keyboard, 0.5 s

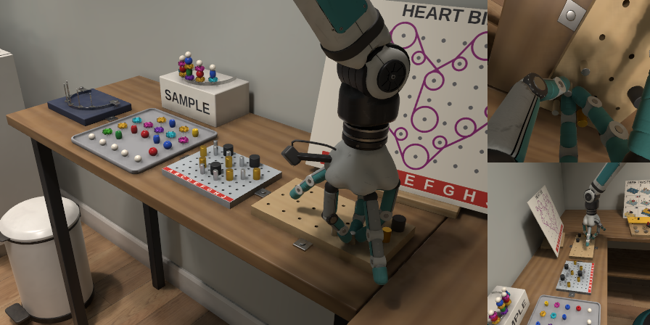R 160 440 604, 0 100 0, 91 0 41, 5, tips 0 -11 147, 111 -36 130, 6 8 148, -6 8 147, -109 -35 133. Base. Camera 1280, 0 47 88, 100 1 0

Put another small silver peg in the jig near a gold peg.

> a15 r38 w29 e1 x5 index -4 2 4 little 3 0 4
